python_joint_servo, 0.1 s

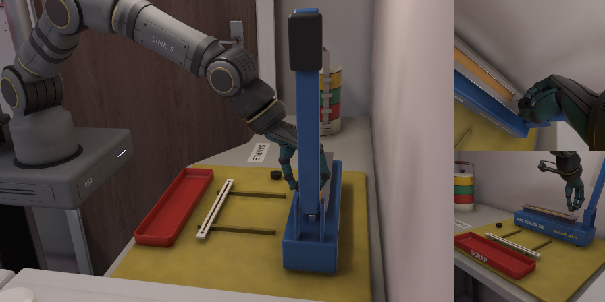R joints 25 43 13 74 -2 27 -12, 642 -137 138, 0 0 -100, 100 -9 0, 19, tips 11 24 104, 18 56 105, 4 54 105. Torso joints 523. Base. Camera 716 -824 491, -26 89 -39, 97 25 -7
arm.servo_j([0.435, 0.754, 0.225, 1.288, -0.034, 0.477, -0.201])
arm.gripper.move(0.019)
arm.move_thumb(0.011, 0.024, 0.104)
arm.move_index(0.018, 0.056, 0.105)
arm.move_middle(0.004, 0.054, 0.105)
torso.move(0.523)
base.move(0.000, 0.000, 0.000)

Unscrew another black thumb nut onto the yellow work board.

arm.servo_j([0.572, 0.581, 0.300, 1.588, 0.017, 0.368, -0.290])
arm.gripper.move(0.003)
arm.move_thumb(0.013, 0.037, 0.100)
arm.move_index(0.017, 0.047, 0.102)
arm.move_middle(0.003, 0.049, 0.103)
